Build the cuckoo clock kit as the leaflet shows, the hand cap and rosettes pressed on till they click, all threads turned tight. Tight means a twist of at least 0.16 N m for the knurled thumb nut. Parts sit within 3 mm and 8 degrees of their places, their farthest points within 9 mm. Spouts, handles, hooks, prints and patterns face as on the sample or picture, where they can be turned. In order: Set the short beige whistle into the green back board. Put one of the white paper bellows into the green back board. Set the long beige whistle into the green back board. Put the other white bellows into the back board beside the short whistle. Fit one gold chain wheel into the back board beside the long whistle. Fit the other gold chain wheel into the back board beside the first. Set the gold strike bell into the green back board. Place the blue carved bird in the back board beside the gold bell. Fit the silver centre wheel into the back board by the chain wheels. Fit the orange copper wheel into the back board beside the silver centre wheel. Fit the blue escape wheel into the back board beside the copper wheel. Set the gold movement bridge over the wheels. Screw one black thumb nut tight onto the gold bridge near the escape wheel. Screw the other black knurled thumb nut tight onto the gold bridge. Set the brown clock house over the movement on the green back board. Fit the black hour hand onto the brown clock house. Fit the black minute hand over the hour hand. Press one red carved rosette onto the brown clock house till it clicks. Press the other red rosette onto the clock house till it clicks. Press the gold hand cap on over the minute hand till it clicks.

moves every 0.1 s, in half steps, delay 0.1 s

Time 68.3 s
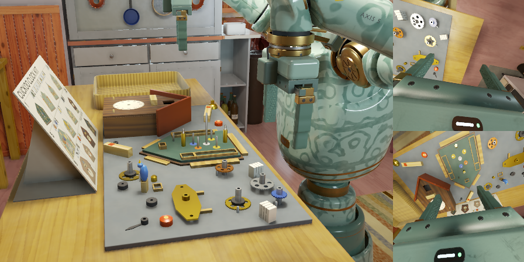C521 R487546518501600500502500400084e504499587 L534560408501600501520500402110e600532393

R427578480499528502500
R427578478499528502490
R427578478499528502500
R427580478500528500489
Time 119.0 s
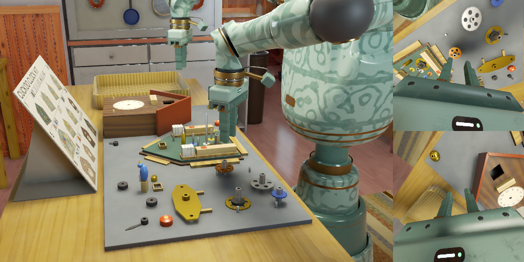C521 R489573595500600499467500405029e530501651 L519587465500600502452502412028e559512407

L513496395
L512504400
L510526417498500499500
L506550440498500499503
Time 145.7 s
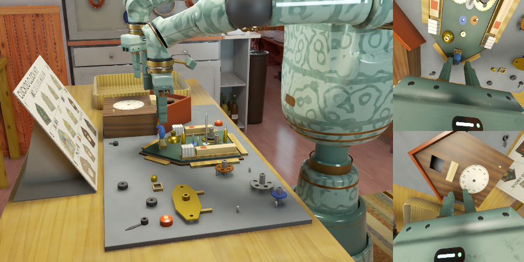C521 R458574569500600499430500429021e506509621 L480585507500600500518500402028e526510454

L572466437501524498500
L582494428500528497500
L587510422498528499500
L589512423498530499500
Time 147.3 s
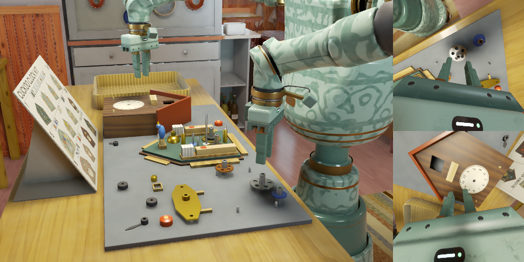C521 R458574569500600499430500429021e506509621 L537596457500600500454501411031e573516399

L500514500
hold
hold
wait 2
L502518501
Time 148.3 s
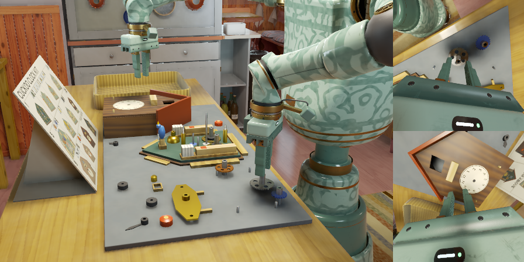C521 R458574569500600499430500429021e506509621 L537604457501600500454500411031e571520400

L502518501
L500510500
hold
hold
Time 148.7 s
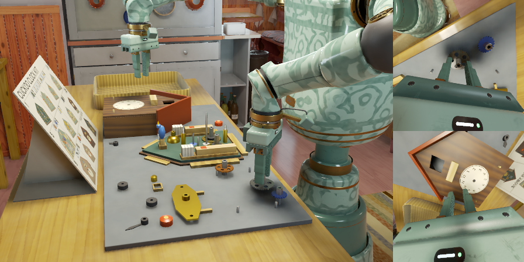C521 R458573569500600499430500429021e506509621 L537607457501600500454501411031e571522401

L502502501500500500469
hold
hold
hold
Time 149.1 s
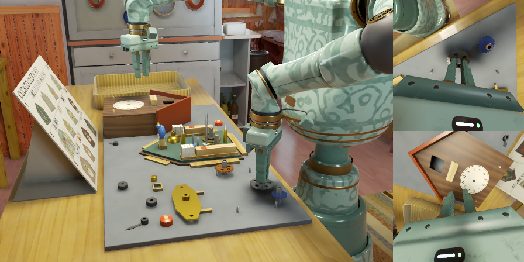C521 R458573569500600499430500429021e506509621 L537607457501600500454501411011e571522401

hold
hold
L501476498
L500450503
L490426521
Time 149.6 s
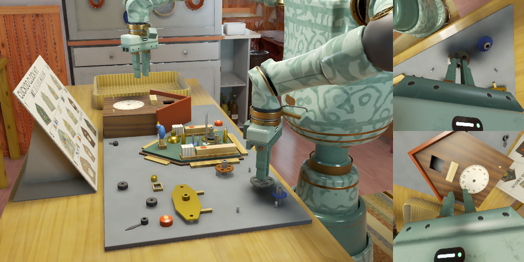C521 R458574569500600499430500429021e506509621 L537601457500600501454501411011e572519400

L479418543
L465430570e426452537
L456448589e407456554
L453456596e404462570
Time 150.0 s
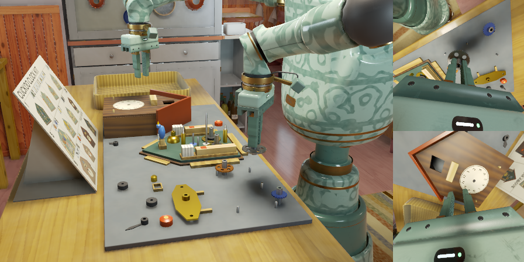C521 R458574569500600500430500429021e506509621 L530587470501600500454500411011e558510407

L453458596e416464571
L454458595e427466574
L455460596e433464582
L453460596
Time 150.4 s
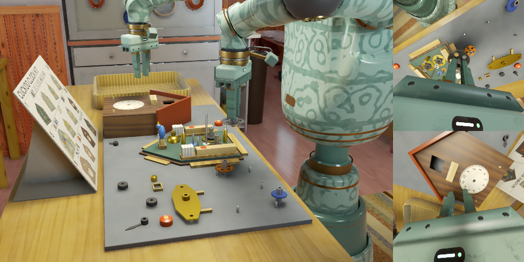C521 R458574569500600500430500429021e506509621 L520578490501600499454500411011e541503424

L451460598
L453468596
L455480590
L469512561
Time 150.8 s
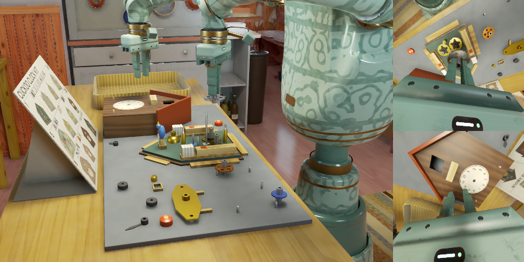C521 R458574569500600500430500429021e506508621 L510571510501600499454500411011e531498444

L484540531
L495542509
L498528499502500501500
L501516498
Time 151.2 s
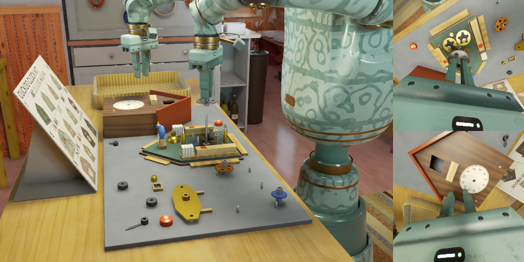C521 R458574569500600500430500429021e506508621 L508577515501600500454500411011e528503448

hold
hold
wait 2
L501506498
L501512496501502498500
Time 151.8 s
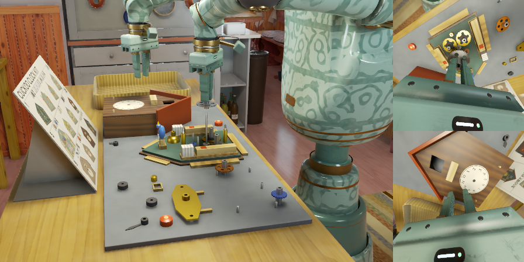C521 R458574569500600499430500429021e506508621 L508578515501600500454500411011e528504448

L501518496
L501518498
L502520501
L502522501
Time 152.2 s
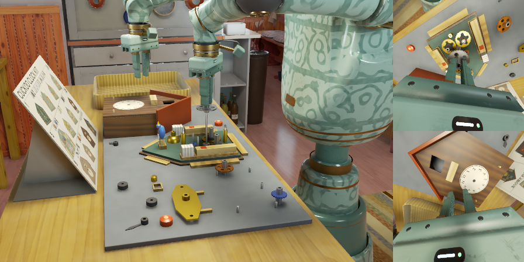C521 R458574569500600499430500429021e506508621 L508581514501600501453501412011e528506448

L500530500
L500536500
L501540498
L503538500
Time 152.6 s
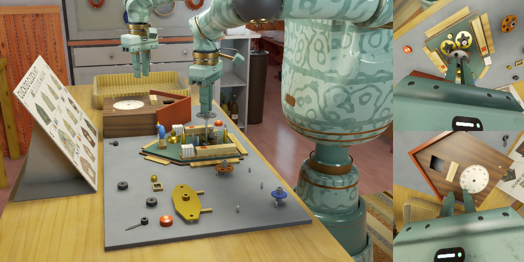C521 R458574569500600499430500429021e506508621 L508588514502600500453501412011e528511448

L503538500
L501538498
L501540498
L501538498
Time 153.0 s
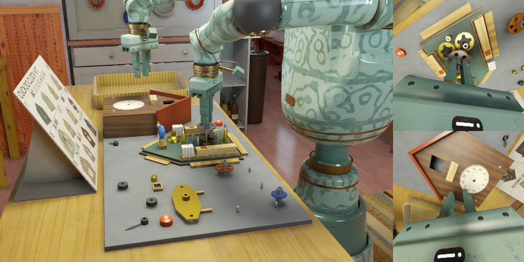C521 R458574569500600499430500429021e506508621 L508596514501600501453501412011e528517449

L501536498
L501532498
L501526498
L501518498
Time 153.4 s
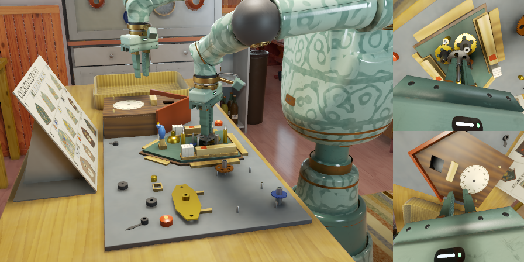C521 R458574569500600499430500429021e506508621 L508603514501600501453501412011e528521450

L501510498
hold
hold
L501506498
L501504498500500500510
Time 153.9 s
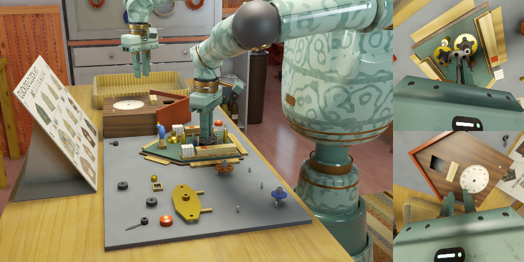C521 R458574569500600499430500429021e506508621 L508604514501600501453501412011e528522450

L501502498
hold
L502500501
L502498501
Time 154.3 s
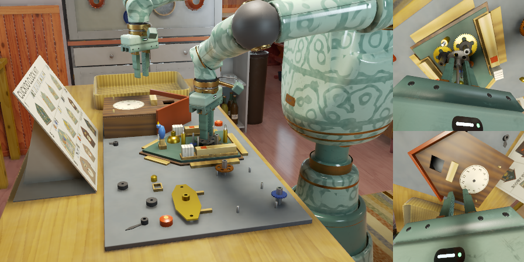C521 R458574569500600499430500429021e506508621 L508604514501600501453501412021e528522450

L502478501
L500454500
L500424500
L501406498
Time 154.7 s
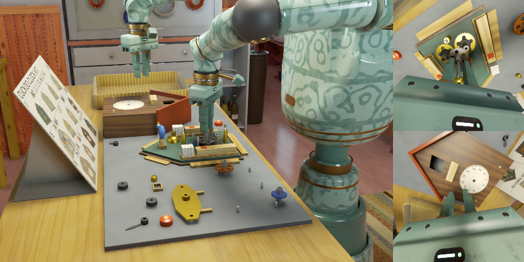C521 R458574569500600499430500429021e506508621 L508594514501600501453501412021e528515449

L506398490
L509406474500500500503
L515440442
L521480413
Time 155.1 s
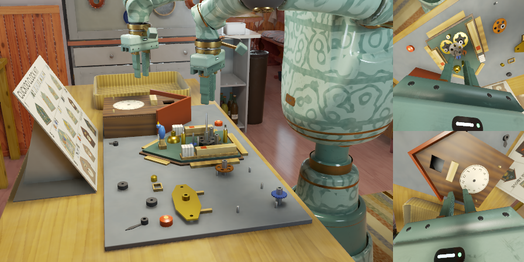C521 R458574569500600499430500429021e506508621 L509576510500600501453501412024e530504445

L523516399e544512414
L523536399498500499505e548528415
L526546401
L524548407
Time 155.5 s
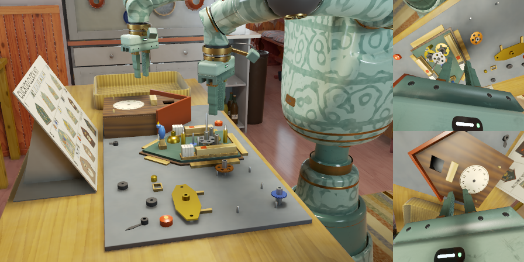C521 R458574569500600499430500429021e506509621 L514581487501600501453501412029e542506423

L519560425
L514570446
L508560472
L502540491
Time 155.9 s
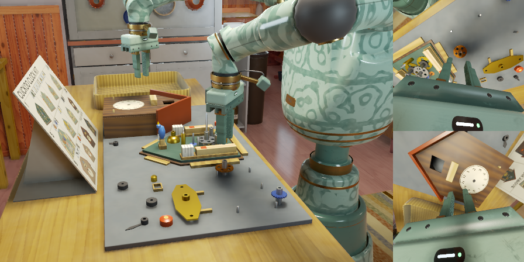C521 R458573569500600499430500429021e506509621 L517594475501600501453501412029e549515414

R502502501 L500526500499500502500
L500520500
hold
hold
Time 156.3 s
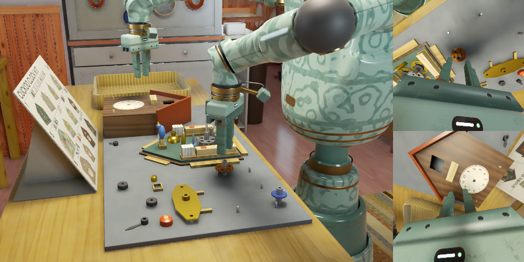C521 R458574569500600499430500429021e506509621 L517598475501600500453501412029e549517415

L502502501
hold
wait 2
L500518500
L500532500
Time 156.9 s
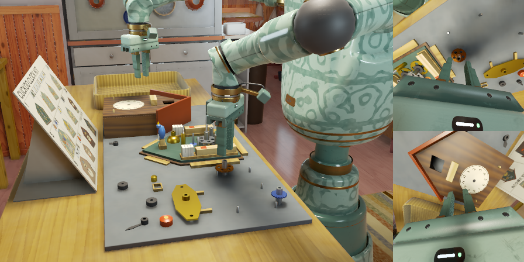C521 R458574569500600499430500429021e506509621 L517599475501600500453501412029e549518415

L500540500
L500536500
L502526501
L502518501
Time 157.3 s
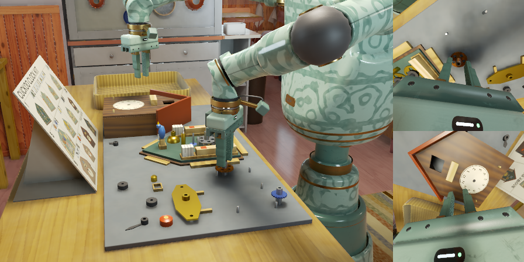C521 R458574569500600499430500429021e506509621 L517606475501600500453501412029e548522416

hold
L501506498
hold
L500502500500500500470
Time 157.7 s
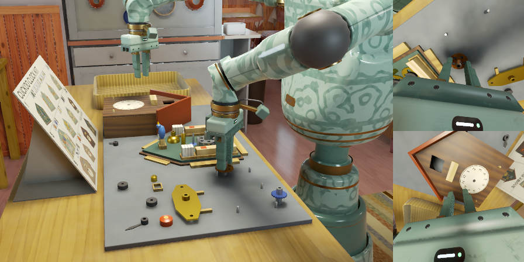C521 R458574569500600499430500429021e506509621 L517607475501600501453501412029e548523416

hold
hold
hold
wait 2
L503480500
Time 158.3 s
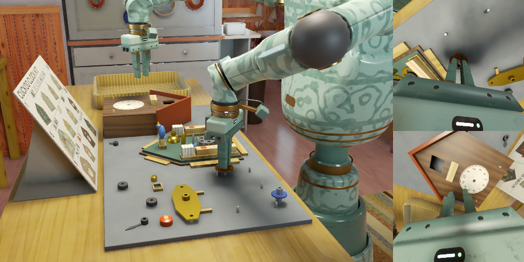C521 R458574569500600499430500429021e506509621 L517607475501600501453501412011e548523416

L500456503
L493436520
L483428541
L471440565
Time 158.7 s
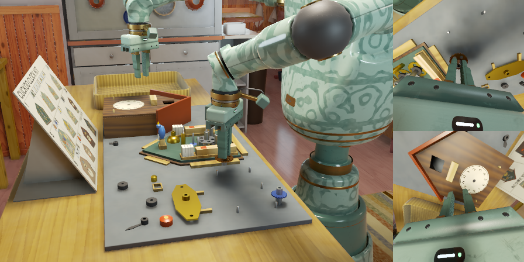C521 R458573569500600500430500429021e506509621 L517599476500600501453501412011e548518416

L461460583
L458470593
L459472591
L464486585
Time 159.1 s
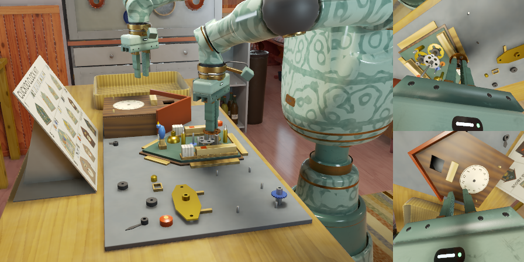C521 R458574569500600500430500429021e506509621 L508588495501600500453500412011e534511434

L468504575
L478524547
L490534518
L499532502
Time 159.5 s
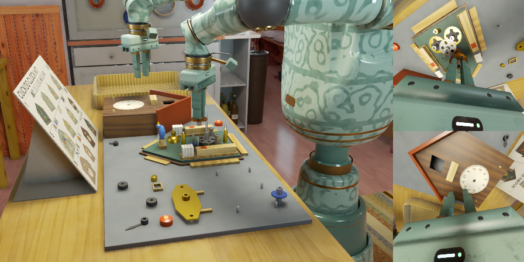C521 R458574569500600499430500429021e506509621 L502588508501600500453500412011e529512444

L501520498
L503510500
hold
hold
